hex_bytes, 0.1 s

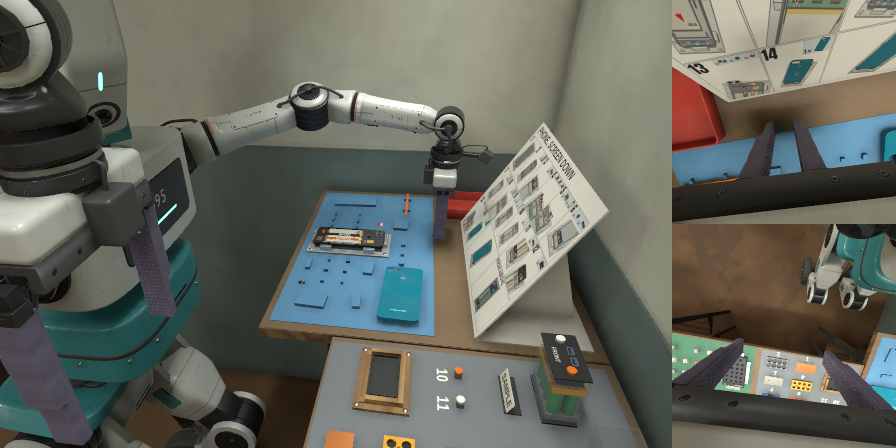R -192 283 282, 0 100 0, 14 0 99, 128. L 229 546 932, 0 100 0, -22 0 -98, 30. Base. Camera 568, -2 49 87, 100 3 0

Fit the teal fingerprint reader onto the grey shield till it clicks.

8008008008008008000008008008008008017EDC3F800800800
